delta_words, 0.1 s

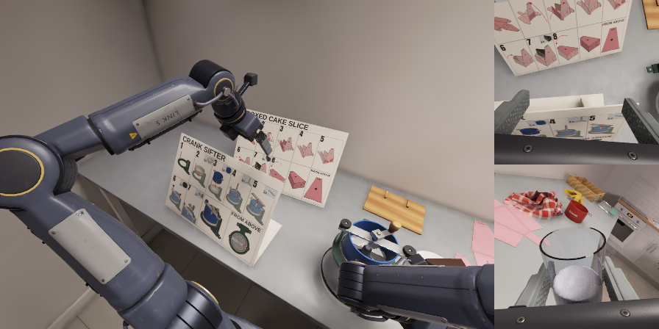R 420 521 111, 93 25 -25, -6 -59 -81, 56. L 12 365 504, 35 87 35, 71 0 -71, 110. Base. Head 35 42. Camera 723, 0 67 74, 100 0 0

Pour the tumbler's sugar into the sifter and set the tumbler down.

R left 38 up 6 away 21 tipnear 3 ccw 2 tipleft 1 close 10 L right 0 tipaway 0 B500500500
